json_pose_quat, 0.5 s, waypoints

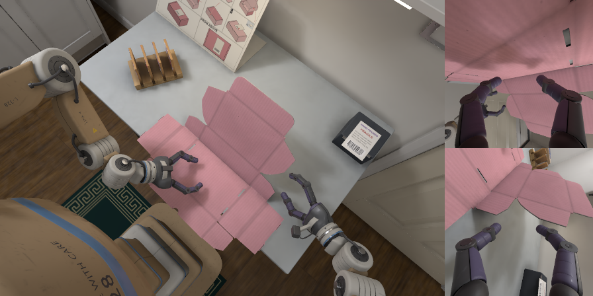R 516 -180 928, 30 86 -42, 45 26 85, 62, tips 0 -40 146, 0 39 146. L 374 54 875, 64 -46 -62, 59 81 0, 62, tips 0 40 146, 0 -39 147. Base. Camera 256 -121 1670, 27 20 -94, 67 -74 4
{"right": {"position": [0.516, -0.180, 0.928], "rotation": [0.001, -0.283, -0.793, -0.539], "gripper": 0.062, "thumb": [0.000, -0.040, 0.146], "index": [0.000, 0.039, 0.146]}, "left": {"position": [0.374, 0.054, 0.875], "rotation": [0.417, 0.279, 0.855, -0.135], "gripper": 0.062, "thumb": [0.000, 0.040, 0.146], "index": [0.000, -0.039, 0.147]}, "base": [0.000, 0.000, 0.000]}

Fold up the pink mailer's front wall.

{"right": {"position": [0.445, -0.194, 0.940], "rotation": [-0.092, 0.026, -0.865, -0.493], "gripper": 0.049, "thumb": [0.000, -0.034, 0.146], "index": [0.000, 0.034, 0.146]}, "left": {"position": [0.385, 0.052, 0.875], "rotation": [0.345, 0.246, 0.899, -0.108], "gripper": 0.126, "thumb": [0.000, 0.073, 0.146], "index": [0.000, -0.074, 0.147]}}
